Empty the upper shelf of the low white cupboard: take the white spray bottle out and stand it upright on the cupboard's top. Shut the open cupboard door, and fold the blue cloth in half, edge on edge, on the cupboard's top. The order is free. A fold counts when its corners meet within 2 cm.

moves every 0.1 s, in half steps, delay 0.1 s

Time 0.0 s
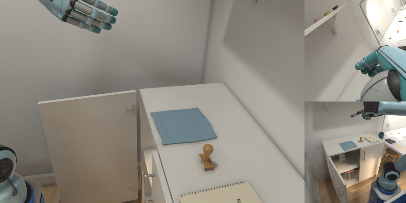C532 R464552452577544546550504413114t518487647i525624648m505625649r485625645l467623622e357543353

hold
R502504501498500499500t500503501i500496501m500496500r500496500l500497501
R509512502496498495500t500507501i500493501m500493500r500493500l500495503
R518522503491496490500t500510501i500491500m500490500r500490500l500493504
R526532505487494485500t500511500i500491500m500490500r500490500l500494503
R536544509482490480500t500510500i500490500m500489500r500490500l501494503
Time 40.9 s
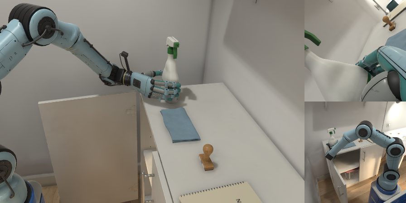C532 R517639514594508532533501405114t518487646i526624648m504625649r485625645l467623622e411565455

R422482472i499500500
R422482472
R433484477
R450486485
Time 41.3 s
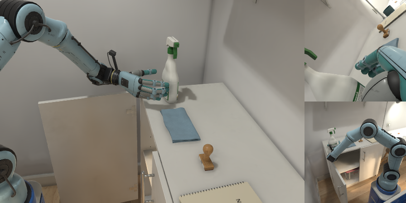C532 R503636509594509533533500405114t518487646i525624648m504625649r485625645l467623622e403560449

R473492491
hold
hold
hold
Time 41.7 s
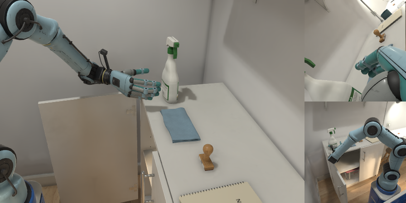C532 R499635507594509532533501405114t518487646i525624648m504625649r485625645l467623622e401559447

hold
R486496496t500507502i500499501m500499500r500499499l500499501
R471494492t500511502i500495501m500495500r500495499l500496502
R446490486496498499500t500513501i500493501m500492500r500492500l500494503
R430490487492498500500t500512500i500491500m500490500r500491500l500493503
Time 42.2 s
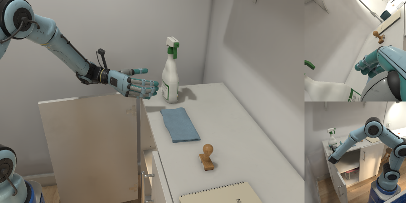C532 R494634506594509533533500406104t518497648i525619649m504620649r485620644l467617626e399558445

R416490497480492503500t499510500i500490500m500490500r500490500l500495503
R414494512470488504500t499510500i500490500m500489500r500490500l500495502
R419498523462486505500t500511500i500490500m500489500r500489500l500493502
R428502531460484505500t500511500i500490500m500489500r500489500l500491502
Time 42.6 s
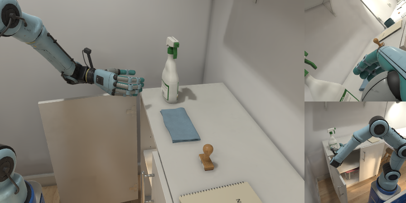C532 R479633507592516536539486409077t518511648i524606649m504606649r485607645l468608629e392555442

R434502533460484505500t500510500i501490500m500489500r500489500l500490501
R434502533460484505500t500509500i501489500m500489500r500490500l499490500
R434502533460484505500t500508500i500489500m500489500r500490500l499490500
R434502533458484506500t500508500i500489500m500490500r500489500l500490500
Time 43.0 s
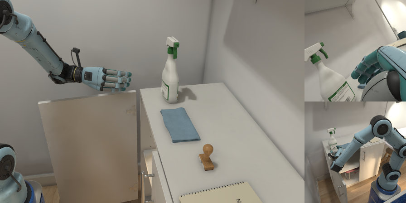C532 R466635514587530539549463421049t518524648i525590649m504590649r485591645l467593630e388553441

R435502535458482506500t500509500i500489500m500490500r500489500l500490500
R435504535458482506500t500509500i500489500m500489500r500489500l500490500
R435504535460482505500t500508500i500494500m500495500r500495500l500494500
R436502537460484505500t500504500i500494500m500495500r500495500l500495500
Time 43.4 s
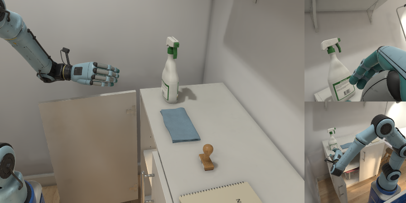C532 R455635519582541539556449435028t518533648i525579649m505579649r485580645l467582630e384551440

R435502535460484505500t500500499i500498500m500499500r500496500l500496500
R435504535460484507500t501507498i500494499m500496499
R437504534460482507500t500501500i500499500m500498500r500499500
R436504537460482507500t500504499i500497499
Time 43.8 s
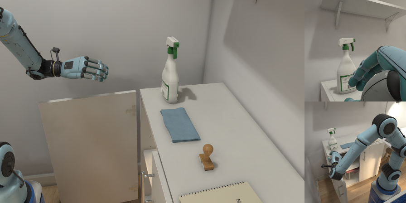C532 R444637525577553535564437455019t518538647i525574649m505576649r485576645l467579630e380549440

R436502537460482505500t501510497i499494498m500497499
R436502537458484506500t500499501i500501500m500499500
R436502537458484506500
R436504537458484508500t499493502m500501501
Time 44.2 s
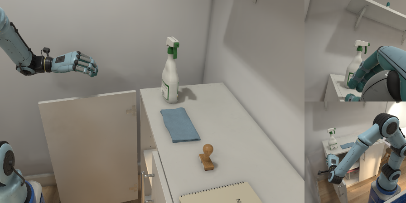C532 R432638531572564527569431479018t518539648i525574649m505575649r485577645l467579630e376548441

R436510537460482507500
R436522537460482507500
R439552536464484506500
R448580529468486505500
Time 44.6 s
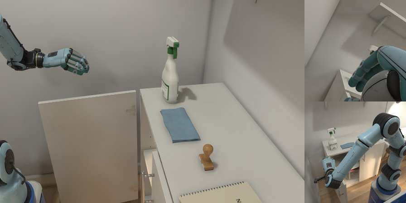C532 R420642537568572517572431503021t518536648i525575649m505575649r485577645l467579630e373548444

R464608520478490504500
R480622510488494501500
R493632504
R499630496
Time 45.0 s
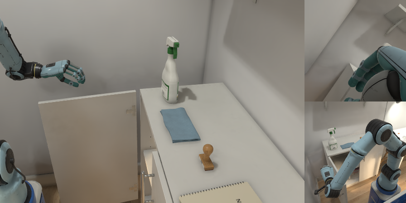C532 R415665540566574513572432513022t518536648i525575649m505575649r485577645l467579630e369556457

R505610472
R511582443
R515546415
R519520399
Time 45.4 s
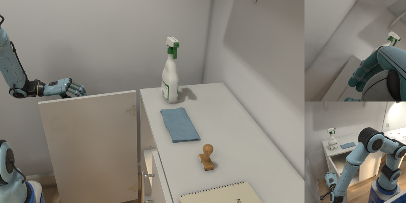C532 R417679532566574513573432513022t518536648i525575649m505575649r485577645l467579630e368563463

R522504392
R527502389
R532498393
R537498396
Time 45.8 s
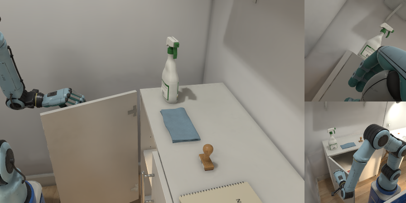C532 R421679514566574514573433514022t518536648i525575649m505575649r485577645l471577630e370558454

R547500395e526480439
R565502384r500499500l488503501
R567498404l494502500
R569500414l498501500
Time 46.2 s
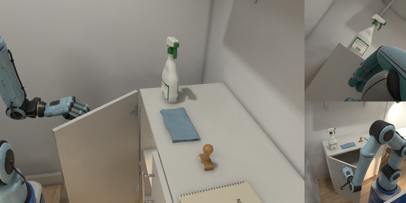C532 R431679496566574513573433514022t518536648i525575649m505575649r485577645l468578630e376555444

R573500421
R579500426
R585498433
R591498439
